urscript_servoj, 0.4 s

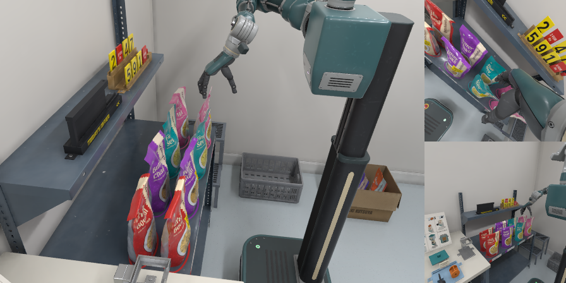R joints 96 54 -106 144 56 -77 86, 363 -91 359, -18 -2 -98, 97 15 -18, 90, tips 15 -6 124, 21 99 126, 4 99 125, -13 100 121, -28 99 105. Torso joints 786. Base. Camera 316 970 850, 5 -83 -55, -99 -9 5
servoj([1.6768, 0.9457, -1.8473, 2.5064, 0.9832, -1.3481, 1.4994])
rq_move(16)
set_thumb([0.015, -0.006, 0.124])
set_index([0.021, 0.099, 0.126])
set_middle([0.004, 0.099, 0.125])
set_ring([-0.013, 0.100, 0.121])
set_little([-0.028, 0.099, 0.105])
set_torso([0.786])
set_base([0.000, 0.000, 0.0000])

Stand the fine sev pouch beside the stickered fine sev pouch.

halt
